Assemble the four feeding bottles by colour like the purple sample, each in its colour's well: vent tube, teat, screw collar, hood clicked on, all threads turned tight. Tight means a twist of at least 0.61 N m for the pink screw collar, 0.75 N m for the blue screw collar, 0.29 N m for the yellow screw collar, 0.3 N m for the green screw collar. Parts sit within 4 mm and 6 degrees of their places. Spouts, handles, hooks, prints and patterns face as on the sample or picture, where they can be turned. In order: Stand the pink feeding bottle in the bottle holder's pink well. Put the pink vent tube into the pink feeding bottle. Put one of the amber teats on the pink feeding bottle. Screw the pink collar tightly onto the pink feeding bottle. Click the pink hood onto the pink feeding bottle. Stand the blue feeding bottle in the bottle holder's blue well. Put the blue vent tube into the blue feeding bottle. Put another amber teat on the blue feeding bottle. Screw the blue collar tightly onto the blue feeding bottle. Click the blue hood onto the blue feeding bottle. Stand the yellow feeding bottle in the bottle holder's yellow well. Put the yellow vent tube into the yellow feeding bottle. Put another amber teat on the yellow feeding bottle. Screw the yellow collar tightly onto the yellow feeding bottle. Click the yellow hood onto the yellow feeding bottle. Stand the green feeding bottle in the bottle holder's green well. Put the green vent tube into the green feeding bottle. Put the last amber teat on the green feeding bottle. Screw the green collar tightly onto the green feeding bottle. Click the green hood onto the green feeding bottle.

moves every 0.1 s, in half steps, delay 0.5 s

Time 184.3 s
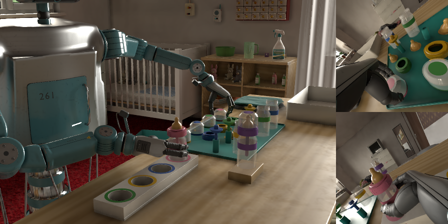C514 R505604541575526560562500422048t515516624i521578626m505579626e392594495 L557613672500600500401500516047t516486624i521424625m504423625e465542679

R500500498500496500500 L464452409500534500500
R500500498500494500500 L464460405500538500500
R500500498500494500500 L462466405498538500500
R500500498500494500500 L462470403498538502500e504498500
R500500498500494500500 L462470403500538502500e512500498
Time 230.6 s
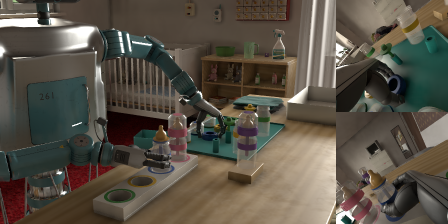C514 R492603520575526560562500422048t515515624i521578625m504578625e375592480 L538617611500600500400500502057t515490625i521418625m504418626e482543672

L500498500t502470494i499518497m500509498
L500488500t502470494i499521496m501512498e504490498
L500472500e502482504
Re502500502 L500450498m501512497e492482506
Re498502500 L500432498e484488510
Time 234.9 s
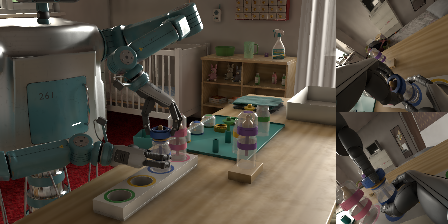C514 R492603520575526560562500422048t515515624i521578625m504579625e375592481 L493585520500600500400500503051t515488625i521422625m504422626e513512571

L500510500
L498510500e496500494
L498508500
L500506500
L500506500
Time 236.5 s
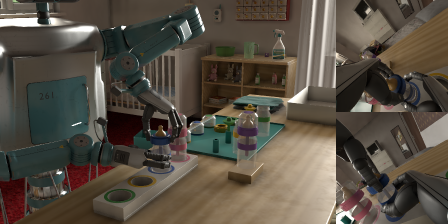C514 R492603519575526560562500422048t515515624i521578625m504579625e375592481 L493589520500600500403500523050t515487624i521422625m504423625e515513573

L498504502500596500500
L498504504500592502500e493472534
L500504504500578502500e484450504
L502504502500560500500
L502504500500550500500e500500496
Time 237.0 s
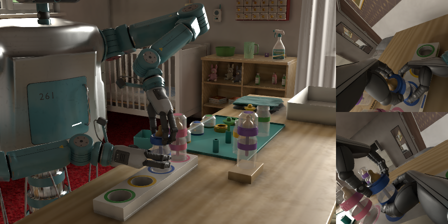C514 R492603520575526560562500422048t515515624i521578625m504579625e375592481 L493589520500600501457499590050t515487624i522422625m504422625e521512595

L502504500500546500500e518548514
L502504500500552500500e528584521
L500504500500566500500e524600509
L500504502500578502500e516590490
L502504504500590502500t504461490
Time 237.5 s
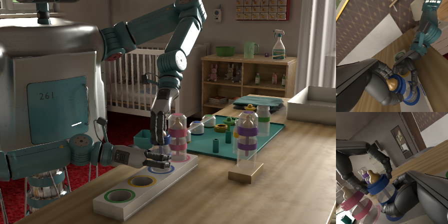C514 R492603520575526560562500422048t515515624i521578625m504578625e375592481 L493589520500600501525499597050t515487624i522422625m504422625e519504602

Rm500483496 L502504502500598500500
L502504502500602500500
L502504502500602500500e486516414
L502504502500602500500
L502504500502600500500e472504411
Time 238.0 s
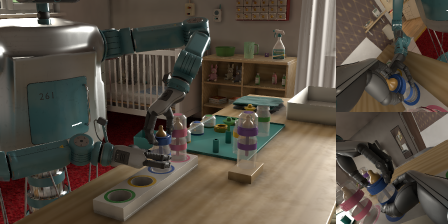C514 R492603520575526560562500422048t515515624i521578625m504578625e375592481 L493589520500600500573500568050t515487624i522422625m504422625e524523603

L502504500502584500500
L502502500500562500500
L502502500500536500500
hold
hold
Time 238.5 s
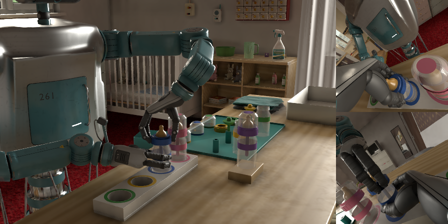C514 R492603520576526560562500422048t515515624i521578625m504578625e375592481 L493589521500600499599500484050t516487624i522422625m504422625e522530584

L502504502t502468493i498521495m501511498
Lt501488499i499508499m500504499
L500506500t500501500i501500500m500499500
Lt500501500i501499500m500499500
L502504500t500502500i501498500m500498500
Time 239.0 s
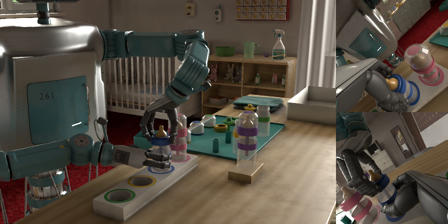C514 R492603520576526560562500422048t515515624i521578625m504578625e375592481 L493589520499600500585501448050t516487624i522422625m504422625e517530573

L502504500500496498500t500502500i500498500m500498500
L502502500500480498500t500505500i500496500m500495500
L500498500500458500500t500508500i499490500m500490500e513492530
L500498502500432500500t499505500i499492500m500492500
L500498500500412500500t499502500i499497500m500496500
L500498500500402500500e524492585
L498498500500400500500t500499500
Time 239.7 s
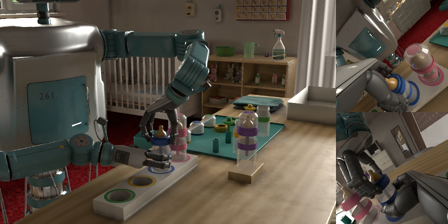C514 R492603520575526560562500422048t515515624i521578625m504578625e375592481 L493590520500600500586500449056t516490624i522418625m504419626e517531573

L498500500498400500500
L500500500498402502500t500499500e506474576
L500498500498410502500
L498498498500420500500e495454534
L498500498500426500500
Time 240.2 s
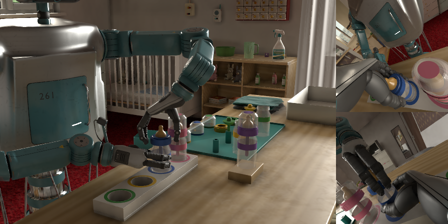C514 R492603520575526560562500422048t515515624i521578625m504578625e375592481 L493590520501600501599499510070t515496625i521411625m504411626e522529588

L500500498500432502500
L500498500500434502500e498486510
Re500500498 L500498500500434500500
L502500498500426500500
L500498496498422500500
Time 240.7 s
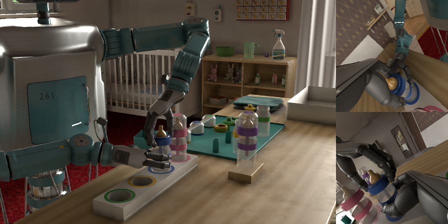C514 R492603520575526560562500422048t515515624i521578625m504578625e375592481 L493590520501600501558499581069t515495625i521411626m504411626e524521605

L502500496498414500500
L502498496500404500500
L502498498500400500500
L502500498500400498500e482502400
L502500498500400498500
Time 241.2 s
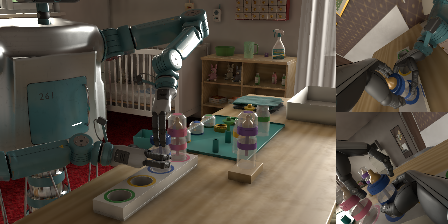C514 R492603519575526560562500422048t515515624i521578625m504578625e375592480 L493590521500600501500499600069t515495625i521411626m504411626e523517606

L502500498500400500500e470502405
L500500500502412500500
L500500502502434500500e475502443
L500502502500460500500
Le490490486
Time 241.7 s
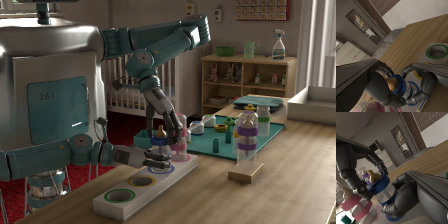C514 R492603520575526560562500422048t515515624i521578625m504578625e375592480 L493589520499600500425499566069t515495625i521411626m504411626e522520589

hold
hold
hold
hold
Lt500497500i500503500m500504500
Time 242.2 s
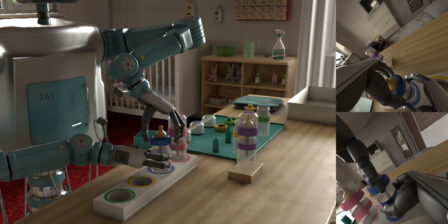C514 R492603520575526560562500422048t515515624i521578625m504578625e375592480 L493589520500600500400500504069t515495625i521411626m504411626e516521572

Lt500496500i500505500m500505500
Lt500496500m500505500
Rt503546483i500469492m500483495 Lt500496500i500505500m500505500
Lt500496500i500505500m500505500
Lt500496500i500505500m500505500
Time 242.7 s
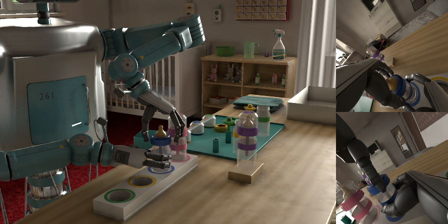C514 R492603520575526560562500422048t515515624i521578625m504578625e375592480 L493589520500600500400500502069t515495625i521412626m504411626e515519571

Lt500501500i500505500m500506500
Li500505500m500506500
R500500500500500498500 Lt500491499i500505499m500503499
Lt502474497i499513498m500506498
Lt503460491i499520495m500509496
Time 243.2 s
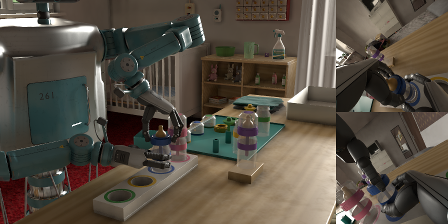C514 R492603520575526560562500422048t515515624i523578625m504579625e375592480 L493589520500600500400500503056t515490624i521419626m504419626e515519571

Lt503460491i499522495m501512497
L500500498500506500500t503460489i499525494m501514496
L500500498500524500500
L500500500500546500500
L500500500500572500500
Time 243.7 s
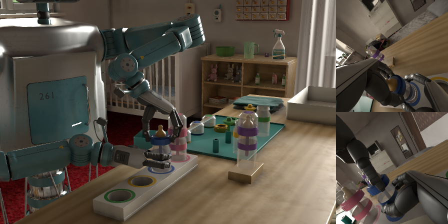C514 R492603520576526560562500422048t514515624i523578625m504579625e375592481 L493589520500600500400500503052t515489624i521422625m504422625e515519571

Rt505546483 L500500500500592500500
L500500500500600500500e528490597
L498500500500600500500
R500500500 L498500500500600500500
L498500500500598502500e510502584
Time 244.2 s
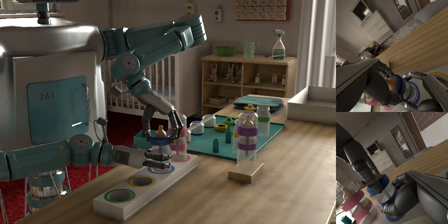C514 R492603519576526560562500422048t514515624i523578625m504579625e375592481 L493590520499600500403499526050t515488624i520422625m504422625e517519574

L500500502500592502500e501490558
Re498500500 L498500502500584502500e495472532
L500500500498576502500
L500500500498566500500
L502500498498562500500e506516500
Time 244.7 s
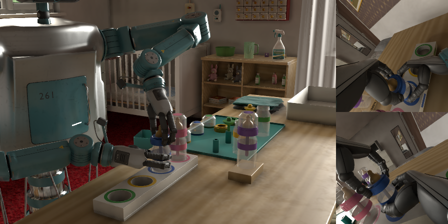C514 R492603520576525560562500422048t515515624i523578626m504578625e375592481 L493590520500600501461499592050t515488624i520422625m504422625e523518597

L500500498500564500500e510552498
L500500500500572500500e512576492
L500500502500580500500
L500500502500590500500
L498500502500598500500
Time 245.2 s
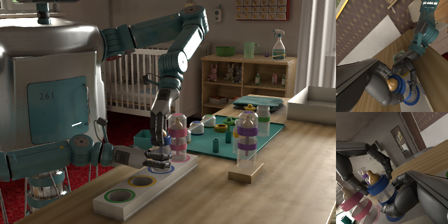C514 R492603519576526560562500422048t515515624i523578626m504578625e375592481 L493590520500600500529500596050t515488624i520422625m504422625e522514606

L498500502500602500500
L500500502500602500500
L500500502502602500500e478508409
L500500502502600500500t501461490i500526494
L500500500502584500500
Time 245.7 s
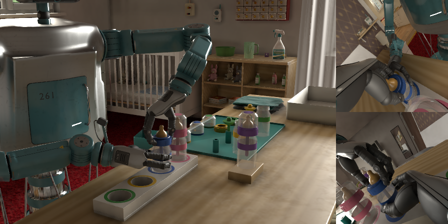C514 R492603519576526560562500422048t515515624i523578626m504578625e375592481 L493590520500600500584500554050t516488624i520422625m504423625e524527601

L500500500502562500500e479494450
L500498502500536500500
hold
hold
L498500500502502500500
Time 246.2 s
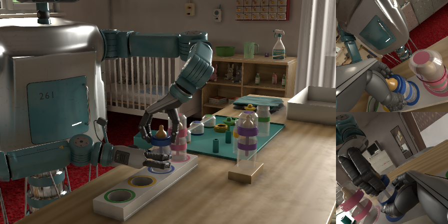C514 R492603519576526560562500422048t515515624i523578626m504578625e375592481 L493590521500600500595500468050t516488624i521422625m504422625e520532580

hold
L500500500
Lt500468493i499521496m500511498
Lt500488499i500508499m500504499
L500502500500500500500t500501500i500499500m500499500
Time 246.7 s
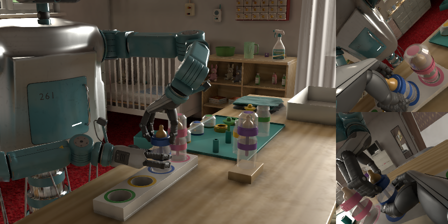C514 R492603520576526560562500422048t515515624i523578626m504578625e375592481 L493590521500600500586500448050t516488624i522422625m504422625e518531573

Lt500501500i500499500
Lt500501500i500498500m500498500
Lt500502500i500498500m500498500
L500500500500498500500t500505500i500495500m500495500
L500500500500482500500t500508500i500490500m500491500e506494512
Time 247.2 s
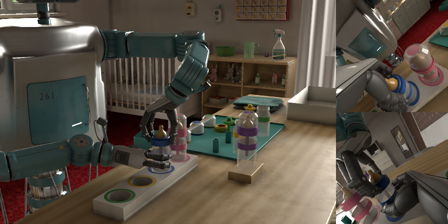C514 R492603519576526560562500422048t515515624i523578626m504578625e375592481 L493590521500600500585500448052t516489624i522422626m504422626e517531573

Rt506546483i497469491 L500498500500460500500t500505500i499493500m500493500
L500498502500434500500t499501500i499497500
L498500500500412500500e524494571
L498500500500402500500
L498498498500400500500t500499500
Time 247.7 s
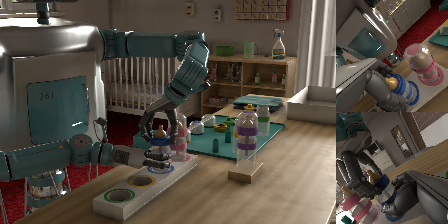C514 R492603520575526560562500422048t515515624i523578626m504578625e375592481 L493590521500600500586500450061t516493624i522417626m504417626e517531573

L500500498500400502500e514486586
L500500498500402502500
L500498500498410500500
L498498498498420500500e497458542
L500500498500426500500
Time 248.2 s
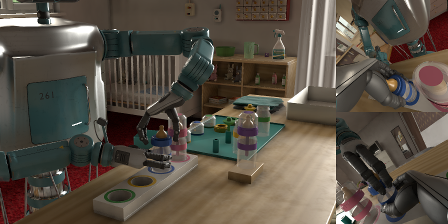C514 R492603519576525560562500422048t516515624i521578625m503578625e375592481 L493590521501600501598499518069t515496625i521411626m504412626e522530588

Rt504545483m501483495 L500500498500430502500
L498500500500432502500e498490512
L498500500500430500500e504530508
L502500498500420500500e508554502
L506498496500410500500
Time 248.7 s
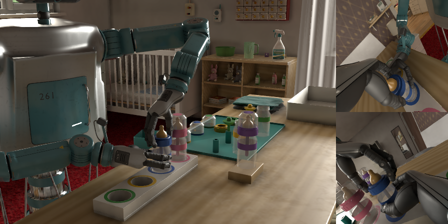C514 R492603519576526560562500422048t516515624i521578625m503578625e375592481 L493590520501600500554499584069t515495624i521411626m504412626e524523605

L504498496498404500500
L502498498498402498500
L502500498500400498500
L502500498500400500500e480496396
L502500500500398500500
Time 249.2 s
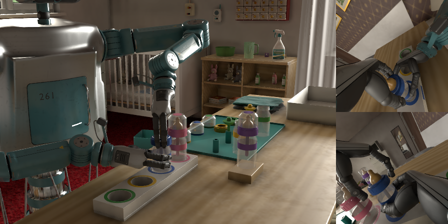C514 R492603520576526560562500422048t516515624i521578625m504578625e375592481 L492590520500600501490499599069t515495624i521411626m504412626e524524607

L502500502502402498500e468490403
L500502502502420500500e468474423
L500500500502442498500e473464445
L500500500502468500500
Rt503545484
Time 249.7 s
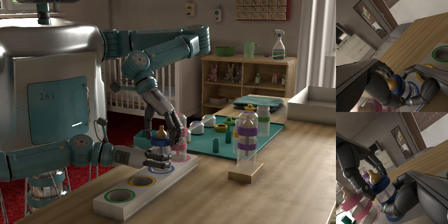C514 R492603519576526560562500422048t516515624i521578625m504578625e375592481 L493590520499600499416500554069t515495624i521411626m504412626e523528588

L502500500500498500500
hold
hold
Lt500498500i500501500m500503500
Lt500495500i500503500m500505500
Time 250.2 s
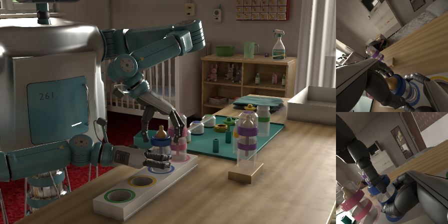C514 R492603519576525560562500422048t516515624i521578625m504578625e375592481 L493590520500600500400500502069t515495624i521411626m504412626e516523571

hold
Lt500496500i500503500m500505500
Lt500496500i500504500m500505500
Lt500496500m500505500
Lt500501500i500504500m500505500
L500500500i500504500m500501500
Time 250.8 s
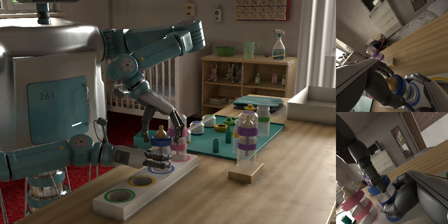C514 R492603520576525560562500422048t515515624i521578625m504578625e375592481 L493590520500600500400500502065t515494624i521412626m504414626e516523571

Li500504500
Li500505500
Lt500499500i500501500m500501500
Lt501485499i500509499m500506499
Lt502471495i500518496m501510497
Lt503461491i500525494m501514496
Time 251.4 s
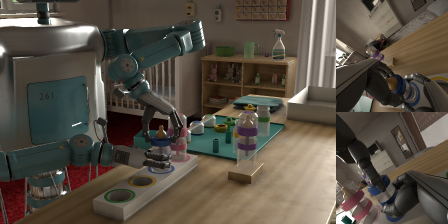C514 R492603520576526560562500422048t515515624i521578625m504578625e375592481 L493590520500600500400500502056t515491624i521420626m504421626e516523571

L500500500500504500500i499524494
L500500500500522500500t503461490i499526493m500515496e506490514
L500500500500546500500
L498500500500574500500
L498500500500596500500e530488587
L498502500500608502500
L498502500500610500500e523494609
L498502500500608500500
